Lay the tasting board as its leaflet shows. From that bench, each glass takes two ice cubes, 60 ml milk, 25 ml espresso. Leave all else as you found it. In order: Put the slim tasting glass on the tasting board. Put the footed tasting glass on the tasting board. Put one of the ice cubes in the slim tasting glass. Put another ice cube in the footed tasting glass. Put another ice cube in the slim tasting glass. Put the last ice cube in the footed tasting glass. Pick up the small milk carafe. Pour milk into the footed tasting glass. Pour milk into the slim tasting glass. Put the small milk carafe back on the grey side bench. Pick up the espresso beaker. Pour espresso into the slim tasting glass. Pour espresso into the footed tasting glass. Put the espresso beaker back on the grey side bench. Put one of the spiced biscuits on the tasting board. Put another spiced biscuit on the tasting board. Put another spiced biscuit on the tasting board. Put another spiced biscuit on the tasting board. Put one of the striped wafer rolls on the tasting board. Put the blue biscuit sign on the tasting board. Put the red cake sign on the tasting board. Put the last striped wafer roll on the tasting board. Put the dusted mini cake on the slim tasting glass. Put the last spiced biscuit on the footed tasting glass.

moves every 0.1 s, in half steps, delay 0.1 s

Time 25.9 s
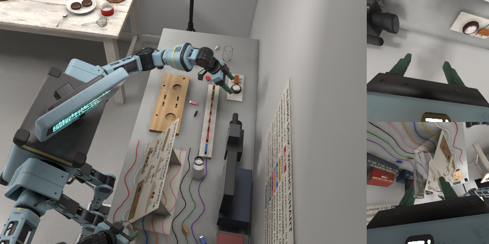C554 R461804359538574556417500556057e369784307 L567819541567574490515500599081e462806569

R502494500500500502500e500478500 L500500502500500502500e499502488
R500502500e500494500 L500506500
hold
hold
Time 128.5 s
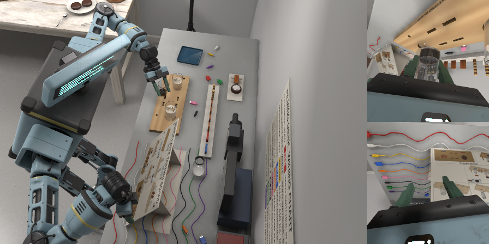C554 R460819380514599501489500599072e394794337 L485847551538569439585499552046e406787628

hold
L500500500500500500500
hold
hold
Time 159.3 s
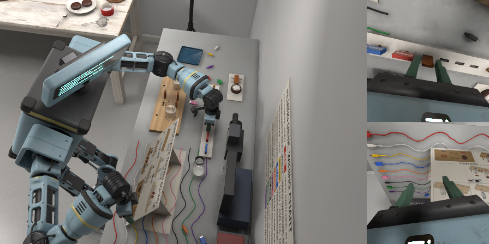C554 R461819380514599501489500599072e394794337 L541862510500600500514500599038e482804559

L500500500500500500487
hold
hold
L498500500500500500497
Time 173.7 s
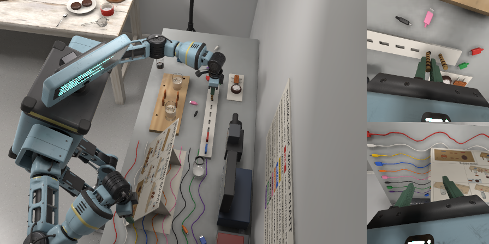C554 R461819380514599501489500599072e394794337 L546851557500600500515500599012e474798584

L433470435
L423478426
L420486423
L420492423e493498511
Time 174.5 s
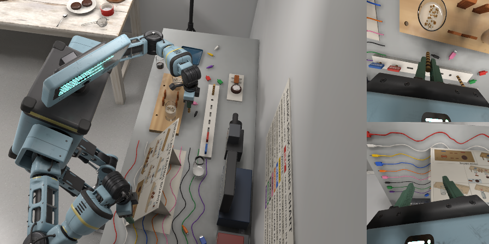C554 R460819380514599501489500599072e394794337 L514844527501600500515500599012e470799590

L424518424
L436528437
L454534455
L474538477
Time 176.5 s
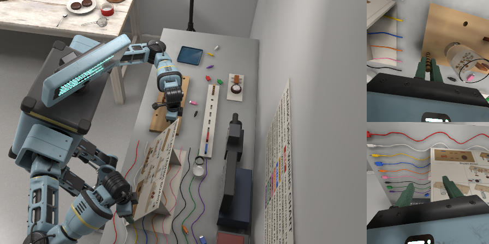C554 R461819380514599501489500599072e394794337 L497858510500600500516500599012e473807583

hold
hold
hold
L500500500500500500514
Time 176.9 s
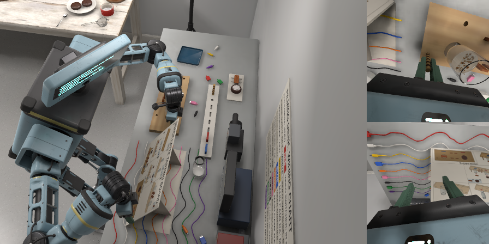C554 R461819380514599501489500599072e394794337 L497858510500600500516500599012e472807583

hold
hold
hold
hold
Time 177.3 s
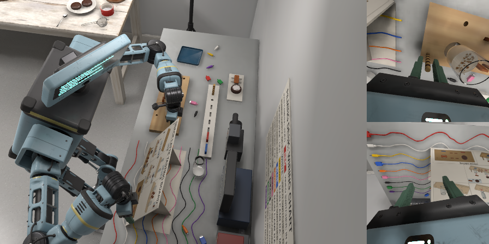C554 R461819380514599501489500599072e394794337 L497858510500600500516500599026e472807583

hold
hold
hold
L500480500
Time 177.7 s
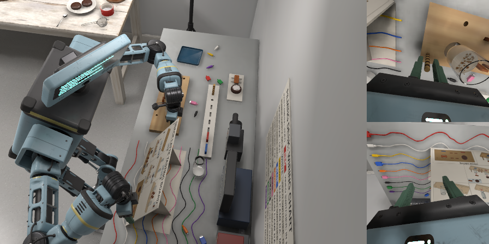C554 R461819380514599501489500599072e394794337 L497858510500600500516500599026e472807583

L502458500
L508444499
L517440496500500500505
L540436486
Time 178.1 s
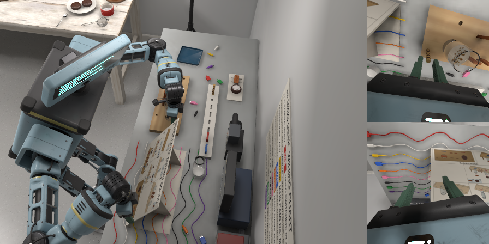C554 R460819380514599501489500599072e394794337 L498849510500600500516500599026e473804583

L563434476500500500507
L578440464
L587448455500498500507
L592462445e533464413
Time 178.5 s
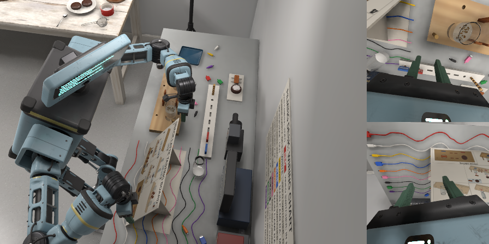C554 R460819380514599501489500599072e394794337 L512836504500600499516501599042e479798575

L593476439500500498506e528466404
L587496437500500498500e521478400
L579510436500498498505
L569532437
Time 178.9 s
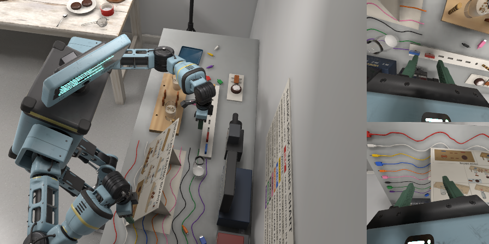C554 R461819380514599501489500599072e394794337 L531832490499600499515501599053e485791554

L555552437500500498503
L527574451
L499584468
L485576486
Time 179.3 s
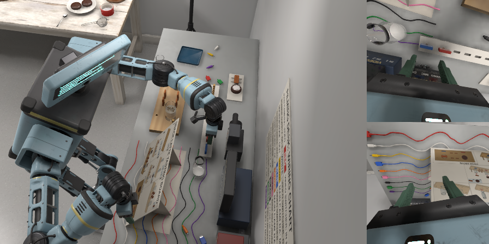C554 R461819380514599501489500599072e394794337 L539844478499600500514501599056e484793533

L482552496
L488530501
hold
hold
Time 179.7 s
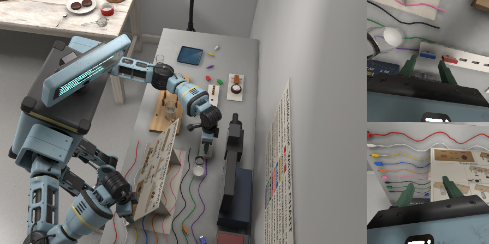C554 R461819380514599501489500599072e394794337 L536854477500600499515501599056e483800534

hold
L500520500
L500542500502498500500
L500550500e495516491
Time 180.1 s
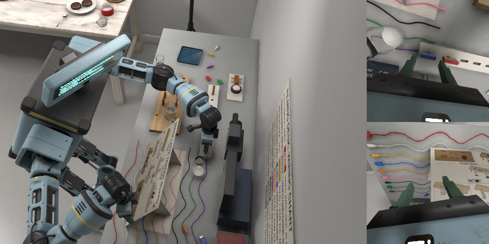C554 R460819380514599501489500599072e394794337 L536857477500600499514500599056e483801534

L500540500
L500524500
hold
hold
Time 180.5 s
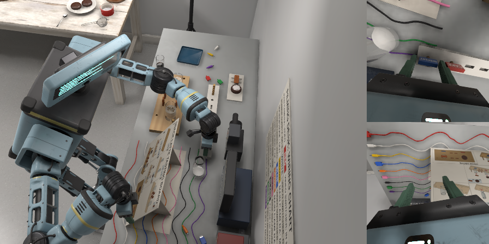C554 R461819380514599501489500599072e394794337 L536864477500600500514500599056e482804532

L500498502500500498487
hold
L500500500
L500500498500500502496
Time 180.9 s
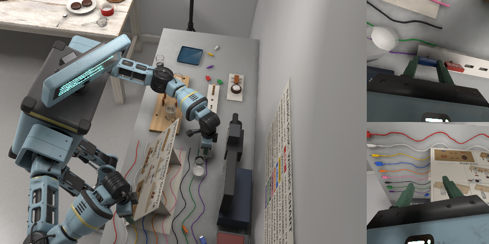C554 R461819380514599501489500599072e394794337 L536863478501600500514500599046e483804533

hold
hold
hold
L500480500
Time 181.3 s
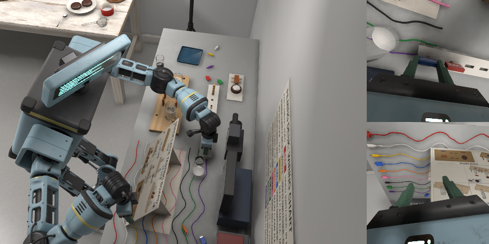C554 R461819380514599501489500599072e394794337 L536864477500600500514500599045e482804532

L500458500
L500442500
L500440504
L505448525
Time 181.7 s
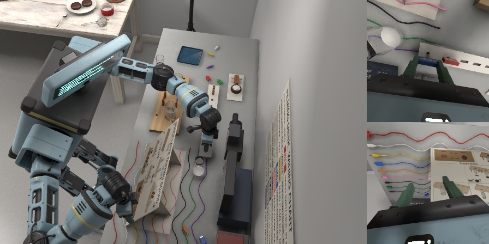C554 R460819380514599501489500599072e394794337 L536854477500600500514500599045e483801533

L507462549
L494460572e506482577
L479452586
L457448586
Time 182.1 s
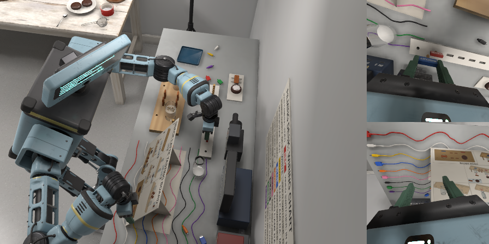C554 R461819380514599501489500599072e394794337 L536844489501600500514500599045e485796544

L441448580
L428452573
L418456568
L413460561e468476589
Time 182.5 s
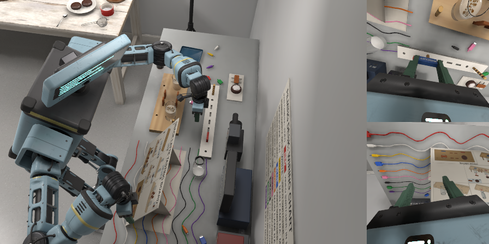C554 R461819380514599501489500599072e394794337 L523833506501600500514500599045e482794567

L407466559500502502500e462464589
L402476554e459476580
L398486552e456492574
L396498547e452500569
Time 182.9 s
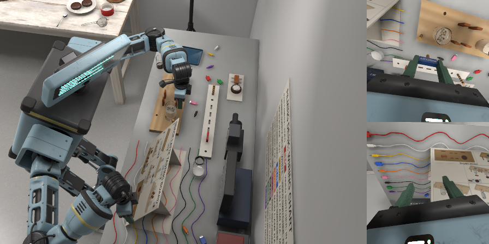C554 R460819380514599501489500599072e394794337 L503827519501600500515500599045e474789586

L397512545
L403536540
L414562533
L437584524
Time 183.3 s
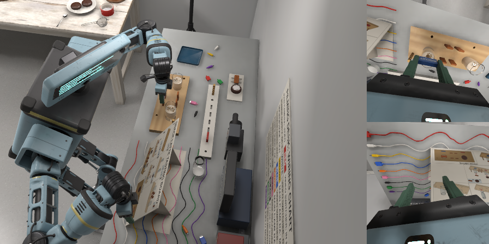C554 R460819380514599501489500599072e394794337 L482832529501600500515500599045e463791601

L460598516
L481596508
L496584502
L502562500
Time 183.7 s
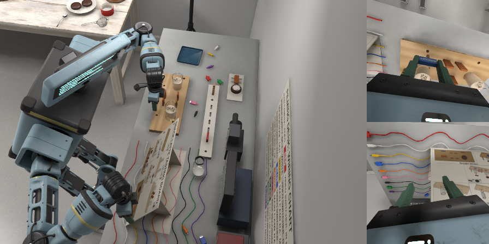C554 R460819380514599501489500599072e394794337 L474852532500600500515500599045e456799607

L500542500
L500522500
hold
hold
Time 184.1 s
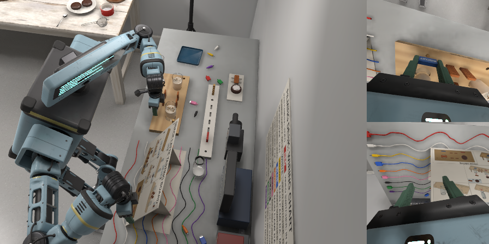C554 R460819380514599501489500599072e394794337 L475860532500600500515500599045e455803607

hold
hold
L500502498500502502500
L502504498
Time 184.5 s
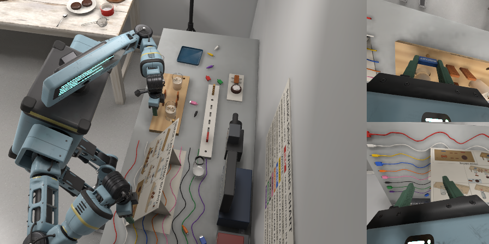C554 R461819380514599501489500599072e394794337 L475860532500600500515500599045e455803607

L502506500
L500508500
L500510500
L500510500
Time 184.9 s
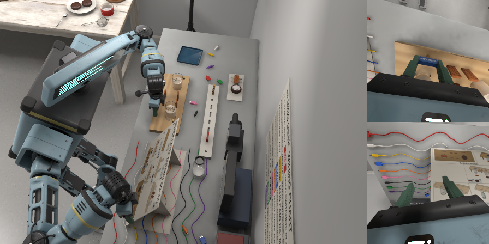C554 R461819380514599501489500599072e394794337 L475862532500600500515500599045e455804606

L500510500
L500508500
L500504500
hold
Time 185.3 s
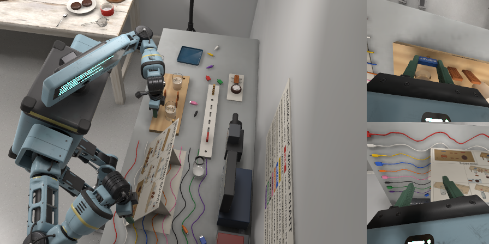C554 R461819380514599501489500599072e394794337 L475864532499600500515500599045e455805606

hold
hold
L500500500500500500512
hold
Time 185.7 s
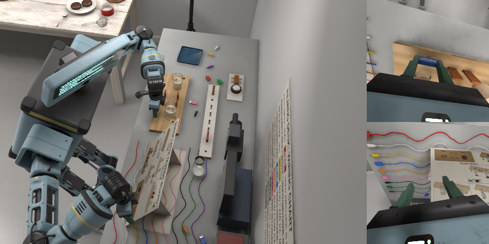C554 R461819380514599501489500599072e394794337 L475864532500600500515500599045e455805606

hold
hold
hold
hold
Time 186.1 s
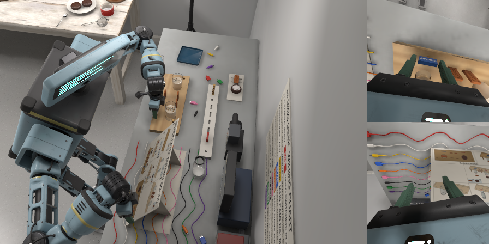C554 R461819380514599501489500599072e394794337 L475864532500600500515500599057e455805606

hold
hold
hold
hold
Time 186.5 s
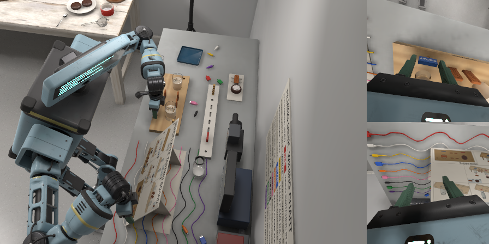C554 R461819380514599501489500599072e394794337 L475864532500600500515500599057e455805606

hold
hold
hold
hold
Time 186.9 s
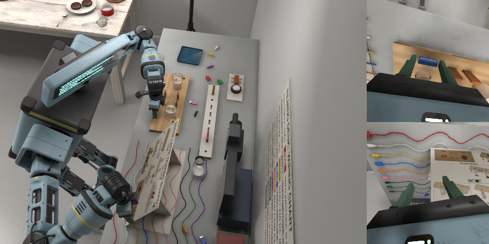C554 R461819380514599501489500599072e394794337 L475864532500600500515500599057e455805606

L500478500
L500456500
L490442499
L484436496
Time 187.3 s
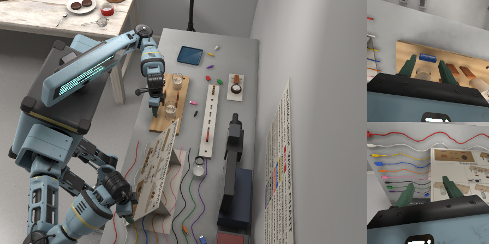C554 R461819380514599501489500599072e394794337 L475857532500600500515500599057e455803606

L500428484502500502500
L523426468
L555436452500500504500e558476448
L580452444e561480436
